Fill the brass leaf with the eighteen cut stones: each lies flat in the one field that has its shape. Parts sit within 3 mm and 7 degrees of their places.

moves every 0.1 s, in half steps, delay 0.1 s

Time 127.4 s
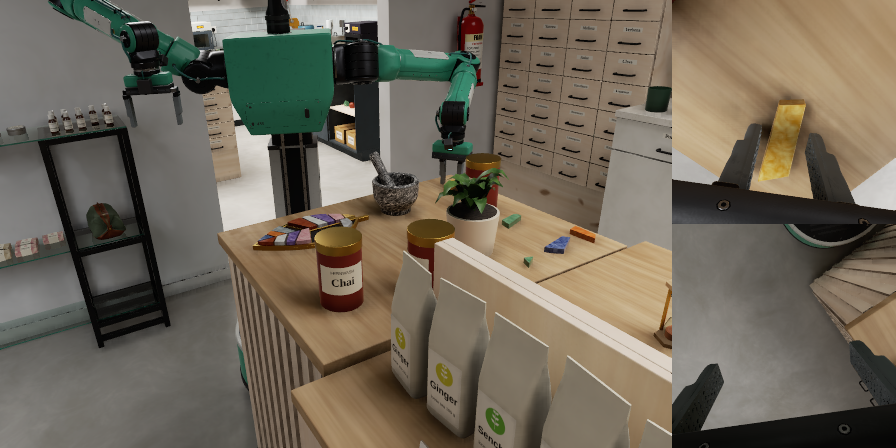C525 R377580590500600500600500501110e312499652 L581646628500600500413500550039e605572716

hold
hold
hold
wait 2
L498476500
L493452495500498500500e500504500
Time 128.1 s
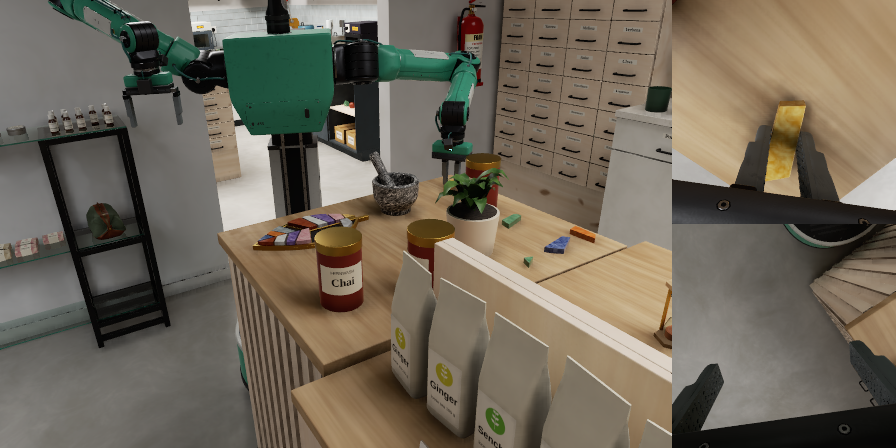C525 R377580590500600500600500501110e312499652 L581645628499600500413500550023e605572716

L477436474500494498500e515502469
L457430449500492498500e532496427
L441424431500490500500
L436422426500486502500
L433426428500486500500
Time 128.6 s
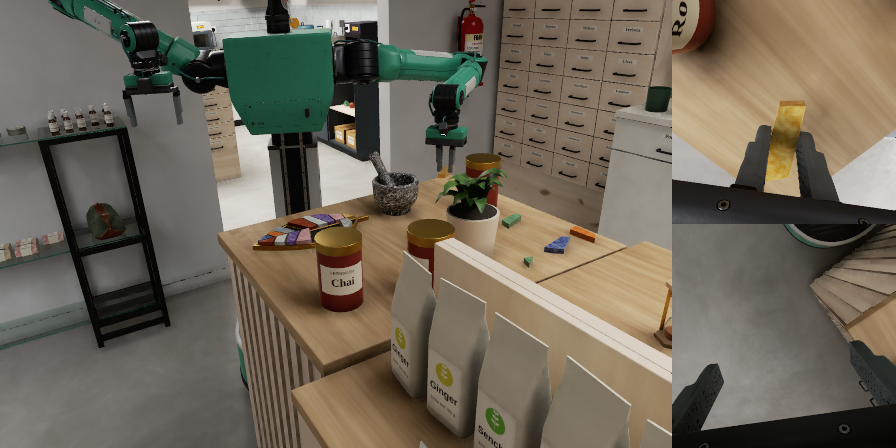C525 R377580590500600500600500501110e312499651 L571628617500600500410500544023e613569697

L431434431500486500500
L427460427500486500500
L419482421498484500500
L411498418498484500500
L406500417498484502500
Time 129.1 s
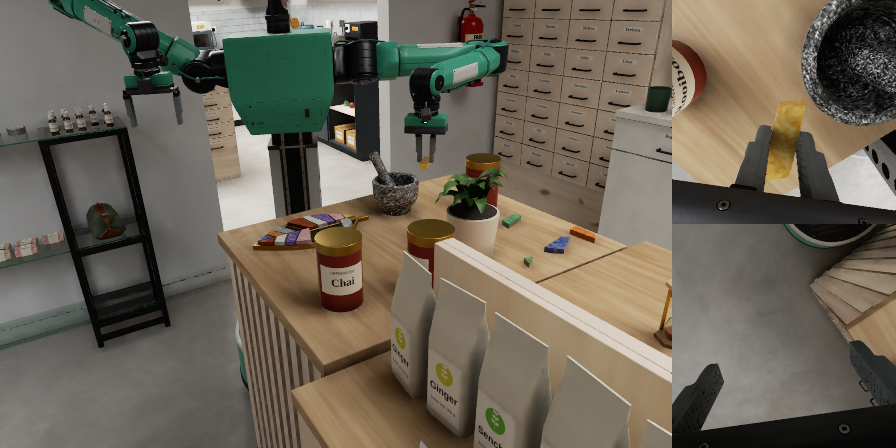C525 R377580590500600500600500501110e312499652 L552617597500600500405500531023e616554660

L402500417498482502500e456440341
L401498420498482500500e443444347
L399498422498482500500e433452357
L397498422498482500500
L398498424498484502500
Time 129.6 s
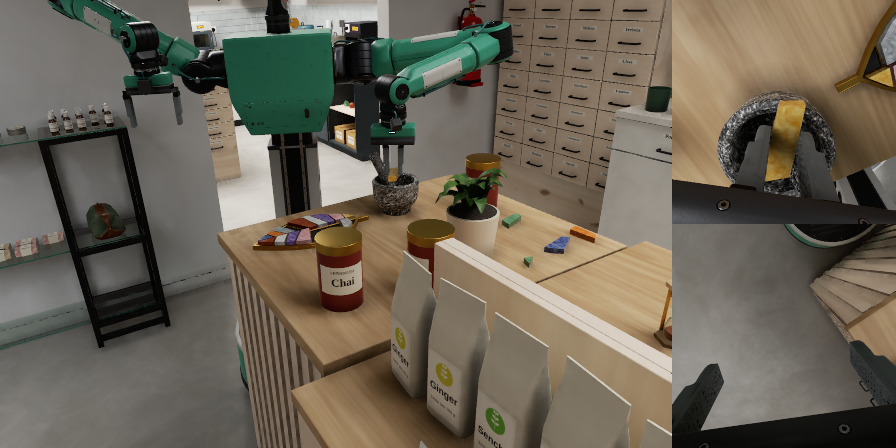C525 R377580590500600500600500501110e312499652 L526617576500600500401500516023e601540621

L399504430498484502500
L402522436498484500500
L404540439498484500500e408508404
L403550442498484502500e406516413
L403554444498484502500
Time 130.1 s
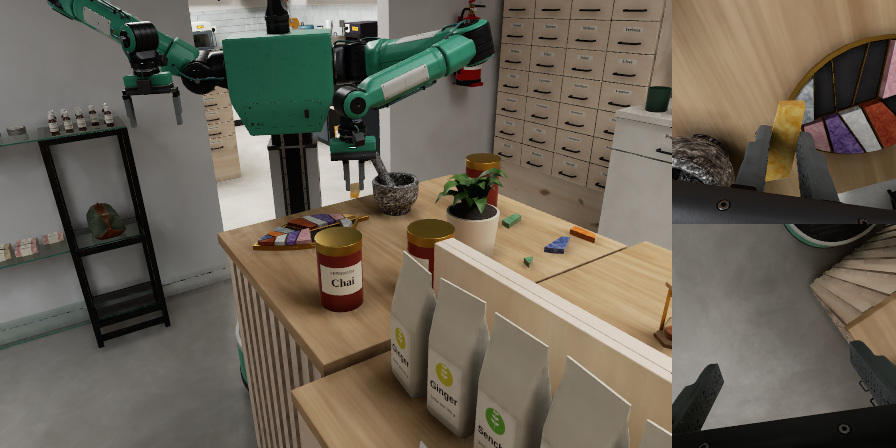C525 R377580590500600500600500501110e312499652 L500623558500600500400500501023e577540595

L408554449498486500500
L417554455498488500500
L444548471498492500500
L473540484
L495524495498498500500
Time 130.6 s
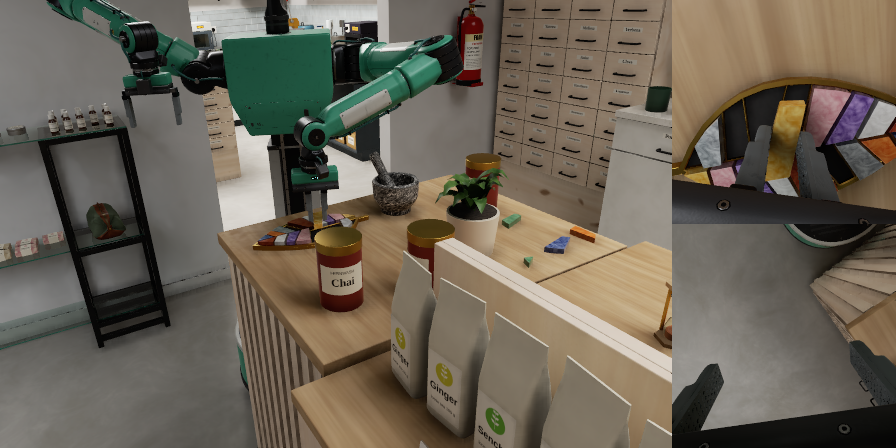C525 R376580590500600500600500501110e312499652 L479636548500600500400500491023e559548583

L502508500
hold
hold
hold
hold
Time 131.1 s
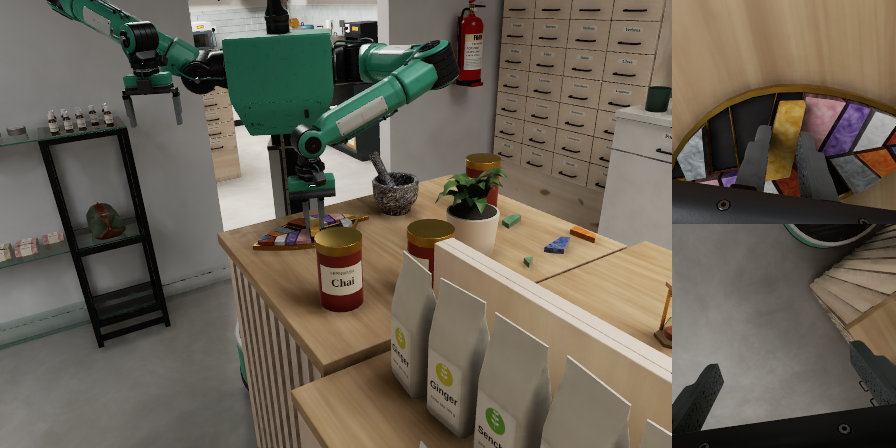C525 R376580590500600500600500501110e312499652 L479638547500600499400500490023e558549582

L504498501
L507498503
hold
hold
hold
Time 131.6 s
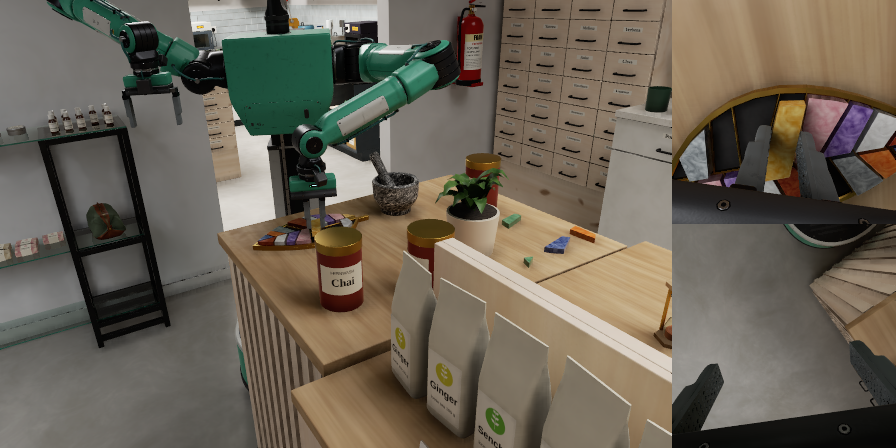C525 R377580590500600500600500501110e312499652 L479638547500600499400500490023e559549582

L500508500
L500518500
L500518502
L502512502
L502506502
L502502502500500500510
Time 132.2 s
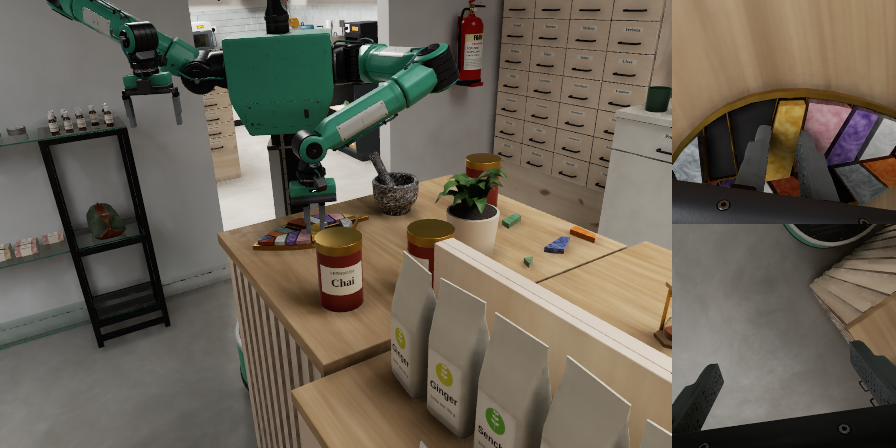C525 R376580590500600500600500501110e312499652 L479642547500600499400500490023e558552582

L500498502500500500509
L500498502
hold
hold
hold
L505476503500498500500e505484503
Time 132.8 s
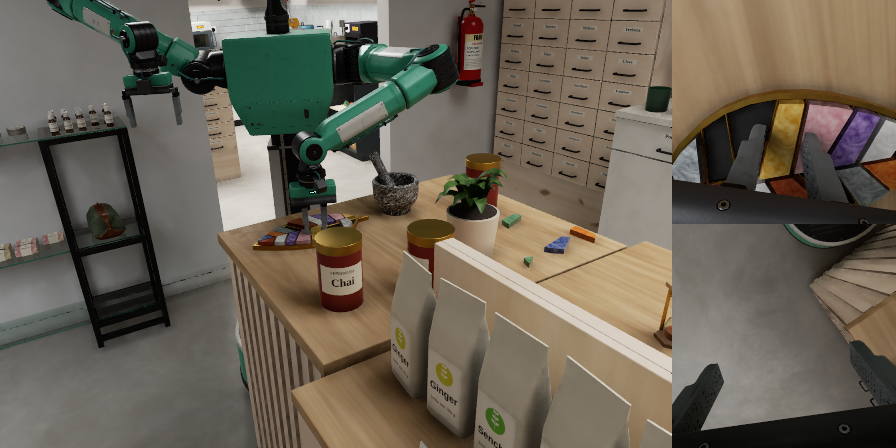C525 R376580590500600500600500501110e312499652 L479642547500600499400500490032e558552582

L513452506500494500506e512470508
L541444513500480500500e541466523
L572452526500466500500e563472538
L601458533500452500500e587474556
L616462535500444500500e595478569
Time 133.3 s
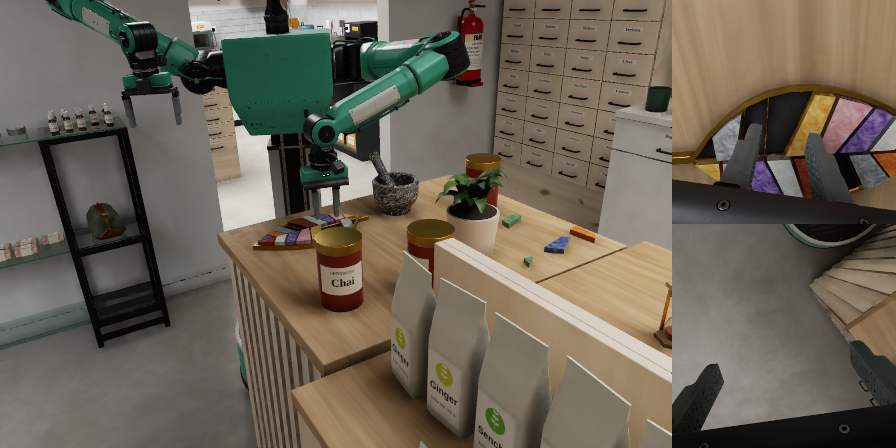C525 R376580590500600500600500501110e312499652 L492631551500600499405500468038e571544590

L624462533500440500500e599482580
L625462533500438500500e594486587
L625462529500438500500e587488592
L624462525502440500500
L624462523502440500500
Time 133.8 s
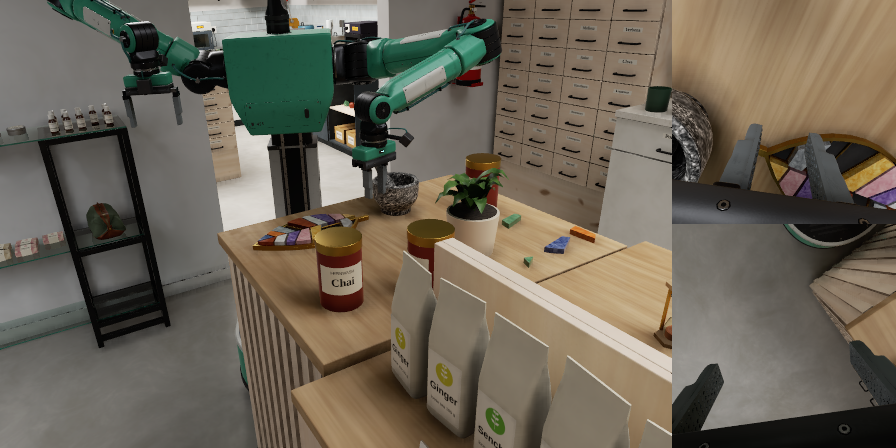C525 R377580590500600500600500501110e312499652 L524621558500600499435499424038e595540613

L623462521502440500500
L625466517500440500500
L628468512500438498500e546510589
L630480510502438498500
L629492508502438500500
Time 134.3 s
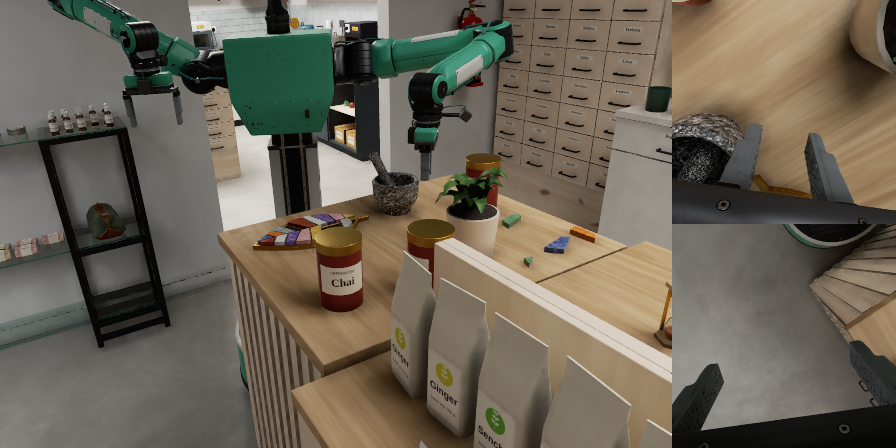C525 R377580590500600500600500501110e312499652 L557613562500600499486499401038e609544638

L629500504500438500500
L632498501500436498500
L630498498502438498500
L627500496502440498500e506506525
L619504494500444498500e502500514
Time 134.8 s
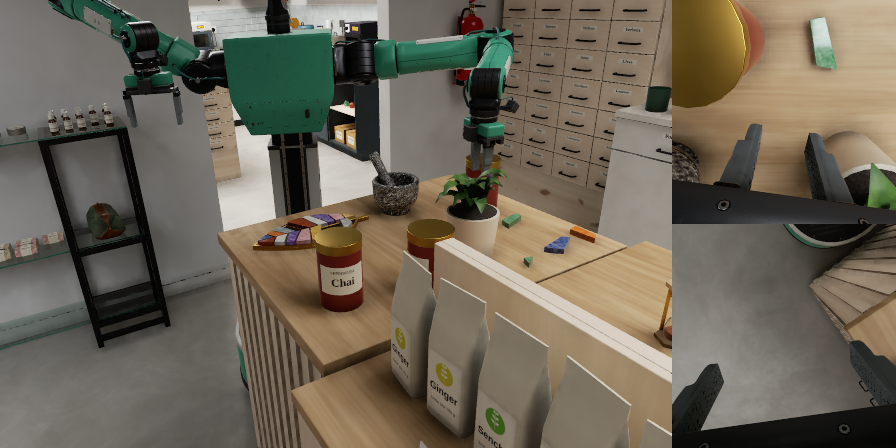C525 R377580590500600500600500501110e312499652 L591614561499600500541500409038e614549651

L602512492500450498500
L570542494500464498500
L538574495500480498500
L514600500
L504606501
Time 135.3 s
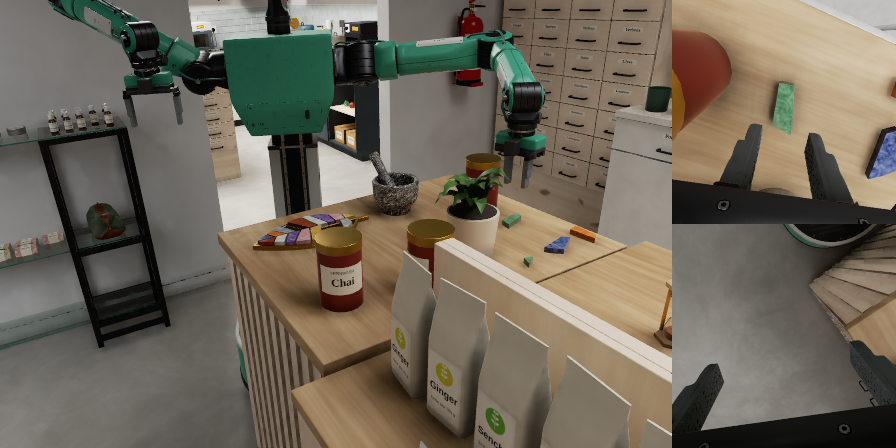C525 R377580590500600500600500501110e312500652 L608628560500600500564500423038e614552650

L498586502
L498556502498500500500
L496526503
hold
hold
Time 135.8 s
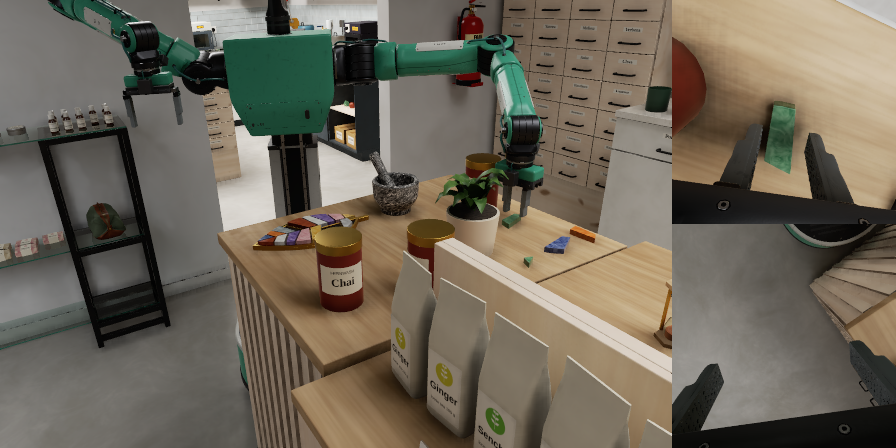C525 R377580590500600500600500501110e312500652 L608642560500600500564500423038e613554647

hold
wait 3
L494496503
hold
hold
hold
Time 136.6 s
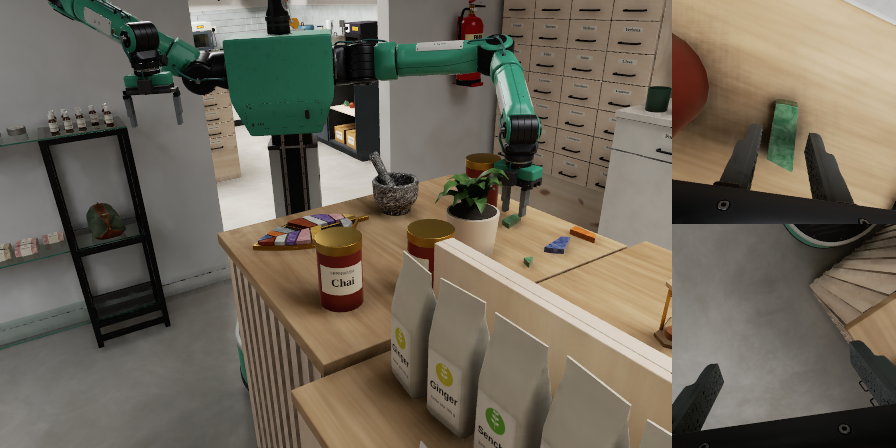C525 R377580590500600500600500501110e312500652 L607642560500600500564500423038e613554647

L498508500
L498518500
L498518502
L500508502
L500502502
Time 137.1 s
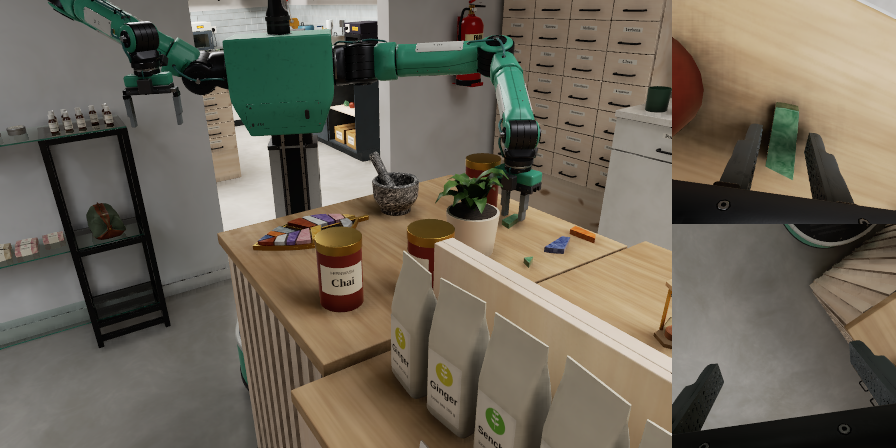C525 R377580590500600500600500501110e312500652 L607645560500600500564500423038e613554646

hold
hold
L498498500500498500462
hold
hold
hold
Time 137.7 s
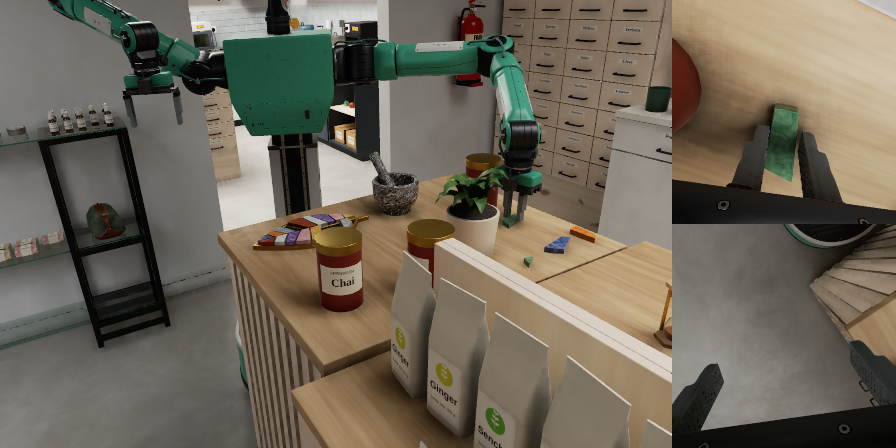C525 R377580590500600500600500501110e312500652 L607645559499600500565500424023e613554646

hold
hold
L498474502
L498446502
L498416502
L492400501500506500500
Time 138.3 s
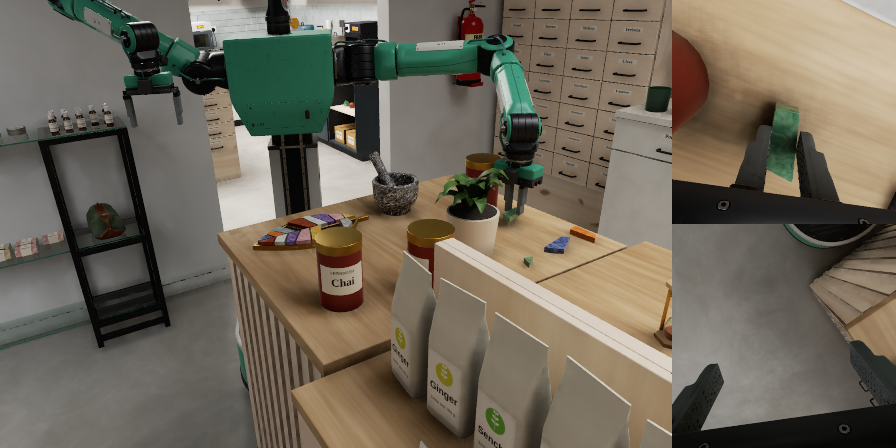C525 R377580590500600500600500501110e312500652 L607636560499600500565500424023e614553649

L470396501500526500500
L443404502500550500500
L423422501502566500500
L413438501502576500500
L403460501500586500500
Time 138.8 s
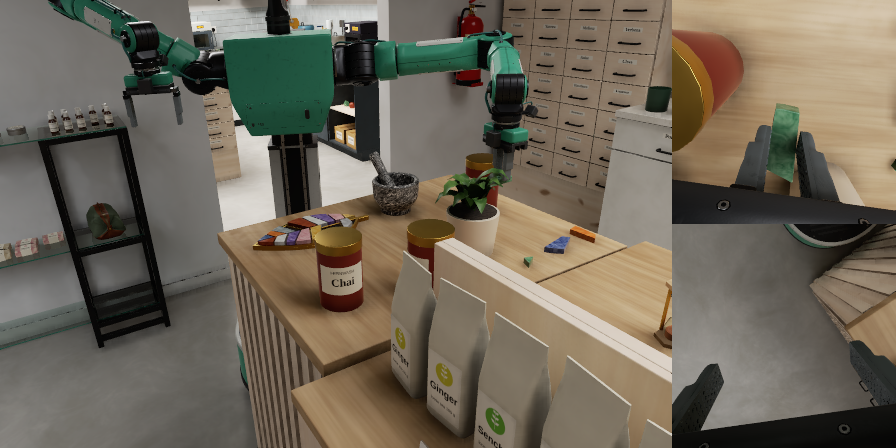C525 R377580590500600500600500501110e312500652 L593614560500600500525500403023e614551650

L393476502500596502500e490480467
L387486501500598502500
L387490501500600502500
L387498501500602502500
L387506501500602502500e475482437
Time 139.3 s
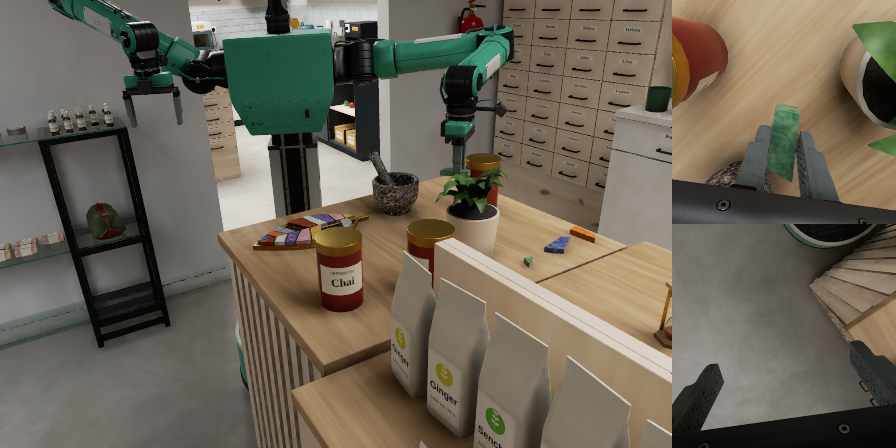C525 R377580590500600500600500501110e312499652 L564611560500600501441500420023e610547640

L387512501500600502500e473480436
L387514501500600502500
L387516503500602502500
L387514501500602502500
L387514501500602502500e450492419
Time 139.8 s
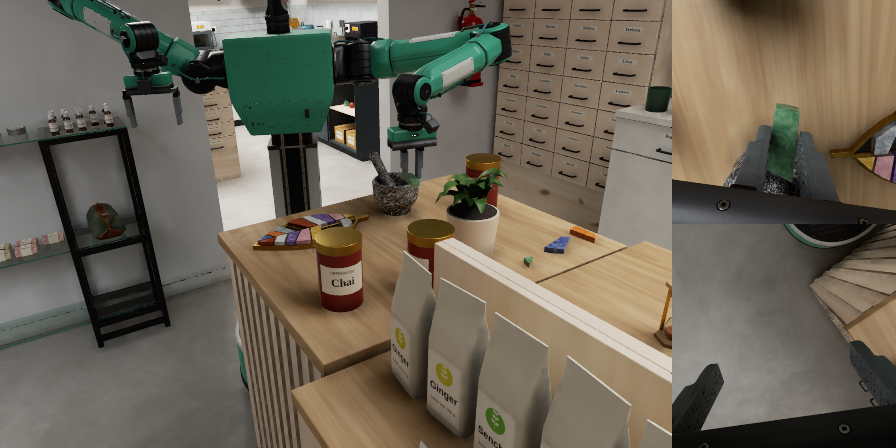C525 R377580590500600500600500501110e312499652 L535615560500600501400500498023e602543622

L389516501498600502500e444490420
L389520501498600502500e440496421
L387524501500600502500e433502420
L389528501500600502500e425508420
L389530501500600502500e424516424
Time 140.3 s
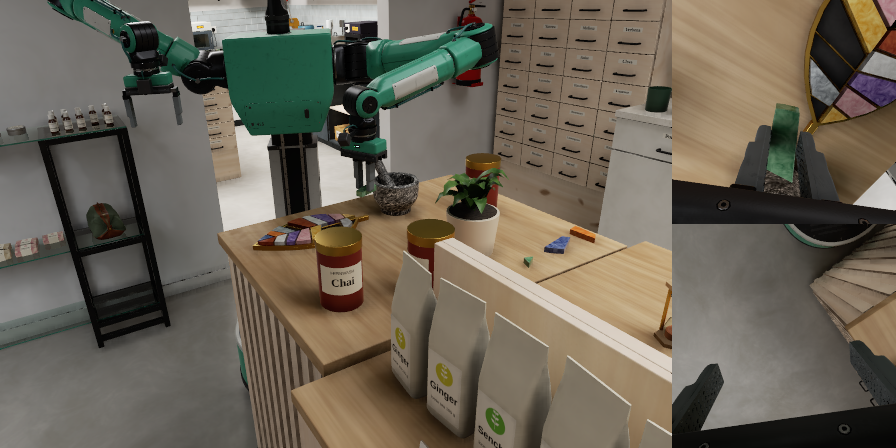C525 R377580590500600500600500501110e312499652 L505621560501600501437500578023e585543601

L389530503500602502500e421516429
L391530503498600502500e411520432
L389530501498602502500e408520437
L391530501500600502500e407526443
L397530502500594502500e404526450
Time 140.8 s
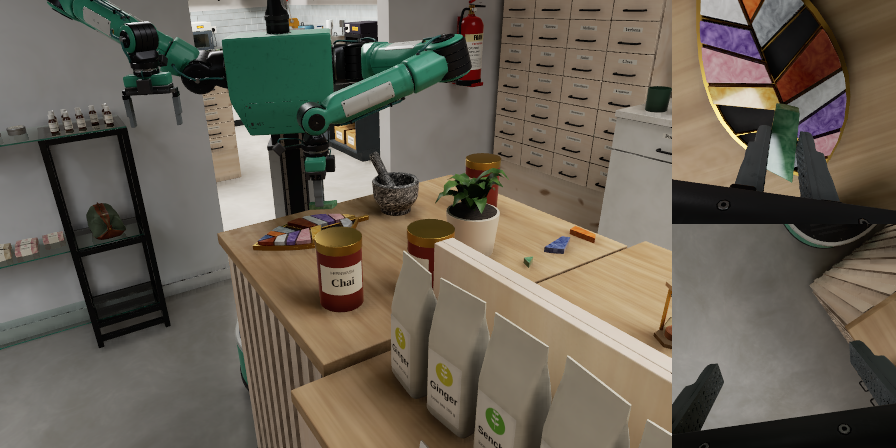C525 R377580590500600500600500501110e312499652 L476630560500600501523499597023e562547584

L409534502500584502500e416528460
L440534502498556502500e439524474
L470534503498530502500
L492522503
L500508502500504500500
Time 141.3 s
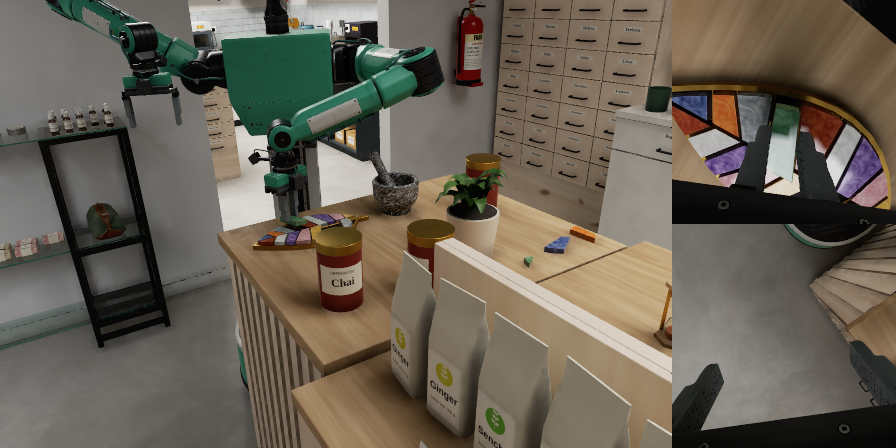C525 R376580590500600500600500501110e312499652 L462638560500600500563500578023e548553578

hold
L502498502500500500500
L502498502
L502508502500498500500
L502516502500496500500
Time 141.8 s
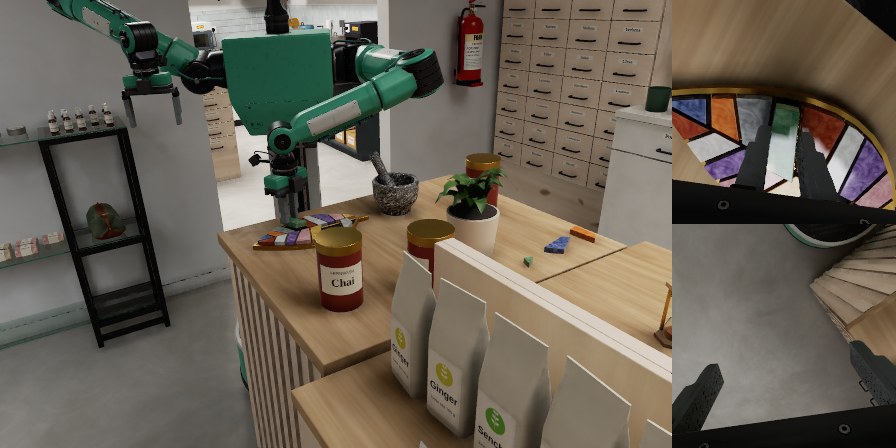C525 R376580590500600500600500501110e312499652 L462639560500600501563500578023e548553578

L502516502
L500510502
L501506504
L503502504500500498510
L502500502500500500509
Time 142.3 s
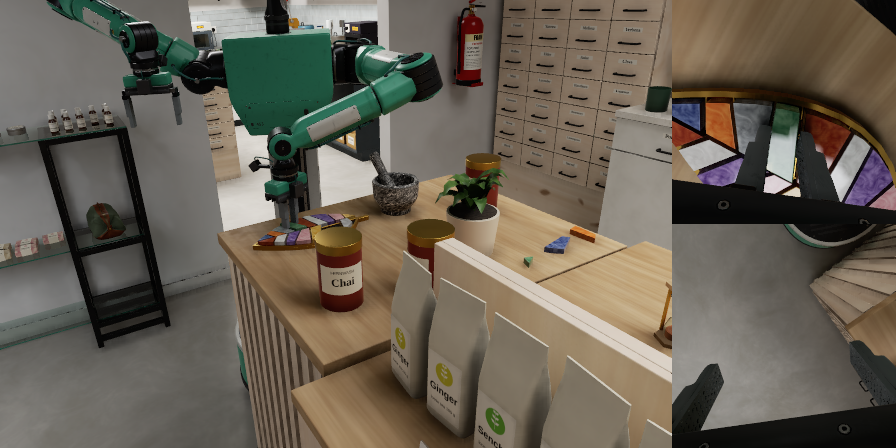C525 R376580590500600500600500501110e312499652 L462642560500600501562499579028e547555578

hold
hold
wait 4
L505498503
hold
hold
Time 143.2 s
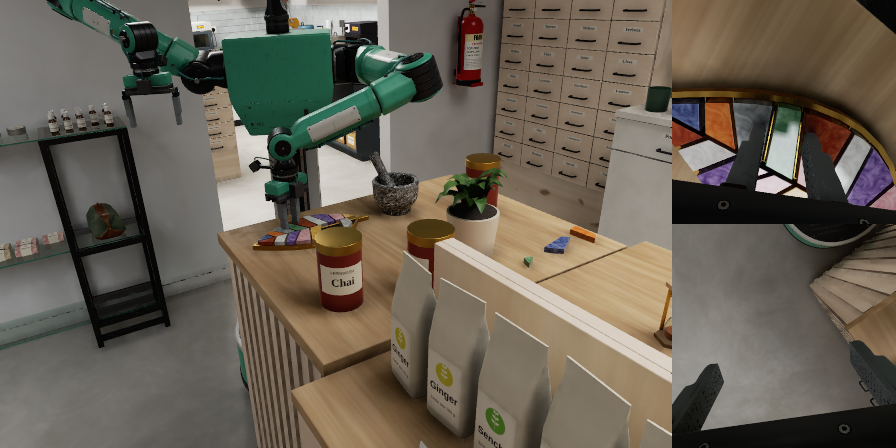C525 R376580590500600500600500501110e312499652 L462642560500600501562499579032e548555578

hold
L502474502
L502452502
L502442502
L503450504
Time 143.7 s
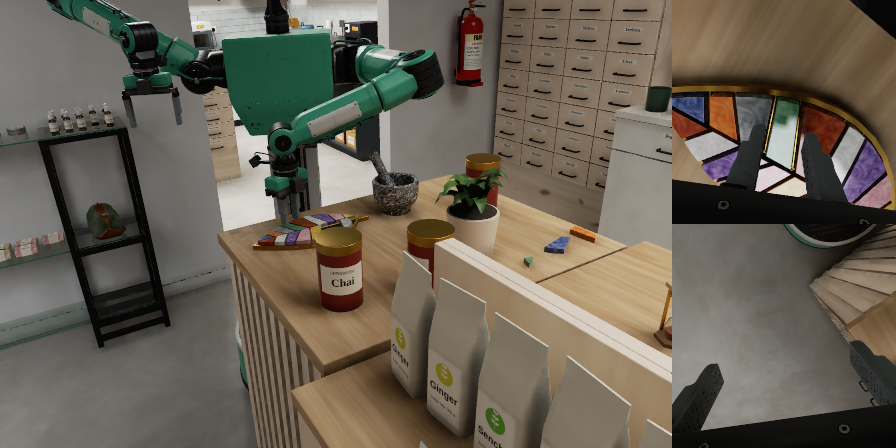C525 R376580590500600500600500501110e312499652 L462636560500600501562500579032e549551578

L502468502
hold
hold
hold
B500500499
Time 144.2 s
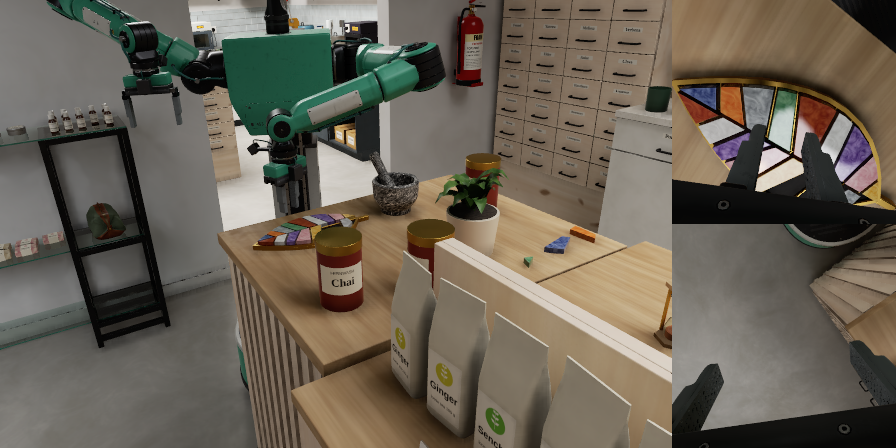C525 R376580590500600500600500501110e312499652 L462631560500600501562499579032e550549579

B499502491
B497507475
B495512457
B494516443
B494517436
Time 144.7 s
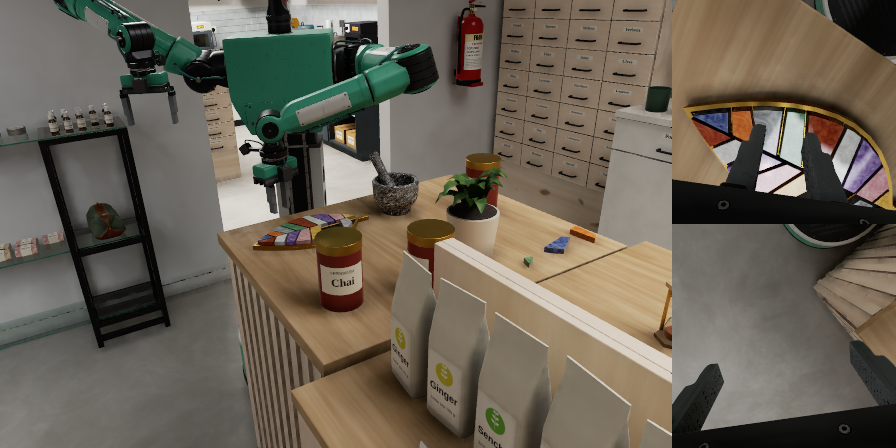C525 R370580601500600500600500490110e313499670 L452631561500600501570499571032e541549571

B494518433
B494517436
B494515444
B495511458
B497507474
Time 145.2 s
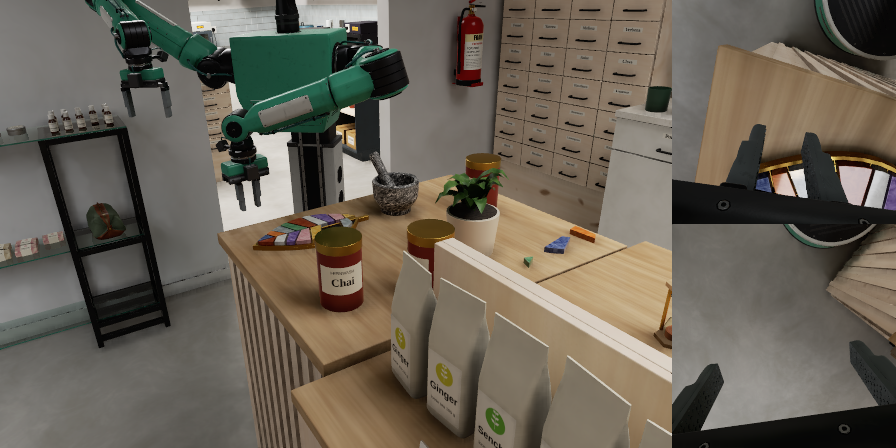C525 R362580623500600500595500470110e320499702 L434631567500600501583499555032e523549558

hold
hold
hold
hold
hold
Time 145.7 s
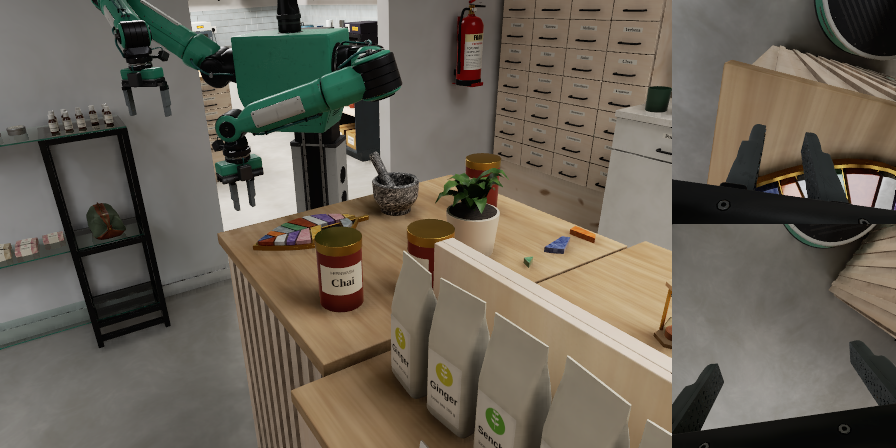C525 R361580625500600500595500468110e321499705 L432631567500600501584499554032e521549557

hold
hold
hold
L526490496500494500513
L551480491500486500500
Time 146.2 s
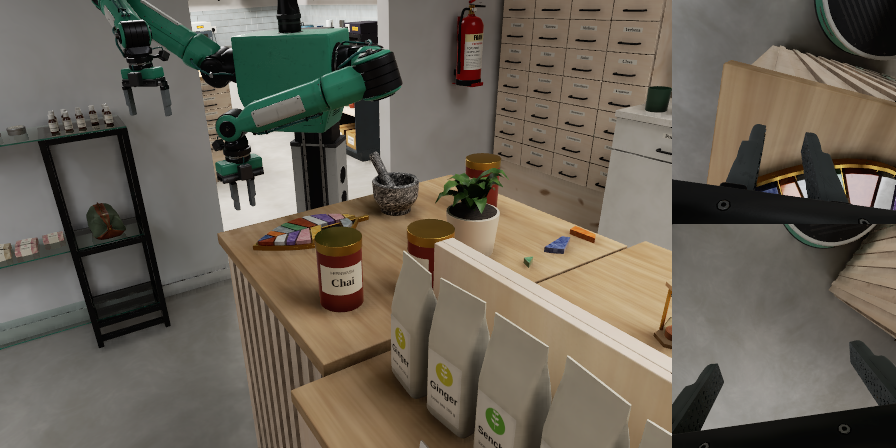C525 R361580625500600500595500468110e321499705 L434631567500600501584499555037e523549557

L584468483500478500500
L608462477500472500500
L619456473500468500500
L621456475500466500500e620478534
L621456475500466500500e617478543
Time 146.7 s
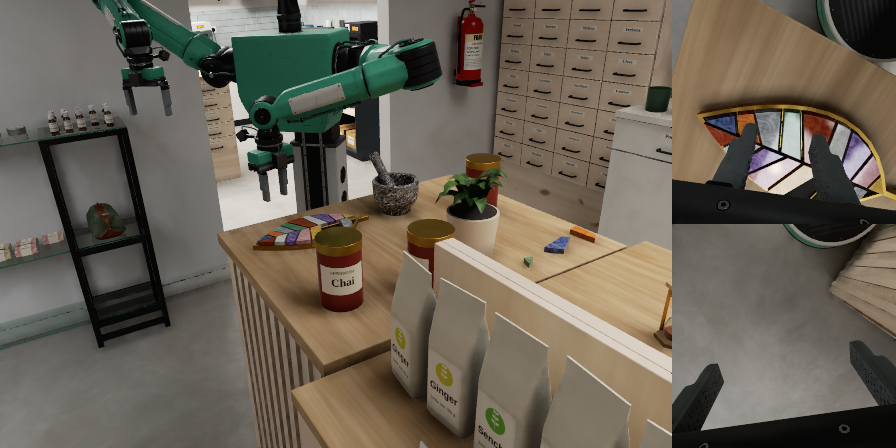C525 R362580625500600500595500468110e321499705 L460621561500600501567500574045e551544562

L621456475500466500500e614480551
L621454473500466498500
L621456473500468498500
L621456473500468498500
L621456475500466500500
